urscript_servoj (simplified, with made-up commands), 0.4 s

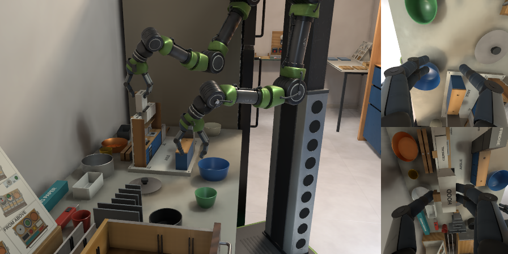R joints -20 31 86 -31 -91 -139, 648 -75 320, -4 -4 -100, -87 50 1, 34, tips 0 -26 145, 12 25 146, -12 25 146. L joints 5 0 100 24 -67 142, 525 221 151, 0 0 -100, 87 -50 0, 58, tips 0 38 145, 12 -37 147, -12 -37 147. Torso joints 838. Base. Camera 932 1297 640, -33 -89 -32, -94 35 0
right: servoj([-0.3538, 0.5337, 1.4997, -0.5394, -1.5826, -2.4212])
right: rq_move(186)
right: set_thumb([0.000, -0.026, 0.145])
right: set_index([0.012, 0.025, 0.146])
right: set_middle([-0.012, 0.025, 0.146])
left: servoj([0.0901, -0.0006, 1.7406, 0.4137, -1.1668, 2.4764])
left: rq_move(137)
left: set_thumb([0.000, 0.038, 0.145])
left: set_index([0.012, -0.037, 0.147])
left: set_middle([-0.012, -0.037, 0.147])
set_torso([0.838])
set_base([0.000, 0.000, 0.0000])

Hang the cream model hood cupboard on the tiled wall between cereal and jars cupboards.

right: servoj([-0.3535, 0.5271, 1.4848, -0.5368, -1.5663, -2.4109])
right: rq_move(215)
right: set_thumb([0.000, -0.011, 0.139])
right: set_index([0.012, 0.012, 0.143])
right: set_middle([-0.012, 0.011, 0.142])
left: servoj([0.0906, -0.0013, 1.7414, 0.4143, -1.1668, 2.4759])
left: set_middle([-0.012, -0.038, 0.147])
set_base([0.000, 0.000, -0.0002])
